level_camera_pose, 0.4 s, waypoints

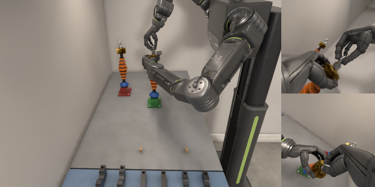R 49 313 1034, 20 98 -5, -95 20 24, 8, tips 11 27 105, 18 47 105, 3 49 104, -10 51 101, -23 46 92. L 52 365 1038, 48 9 88, 88 1 -48, 49, tips 13 -8 105, 18 -70 105, 3 -70 106, -10 -70 102, -24 -67 92. Base. Camera 663, -2 49 87, 100 4 0
R512578509520598495405520524008t500500500i500500500m500500500r500500500l500500500 L513591509548509588588501452049t500500500i500500500m500500500r500500500l500500500 B500500500

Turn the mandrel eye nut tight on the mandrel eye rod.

R515573509518598512420521444017t501496500i499507500m500505501r500504501l500511500 L513591509548509587588501452034t501478497i499512499m500506499r500503500
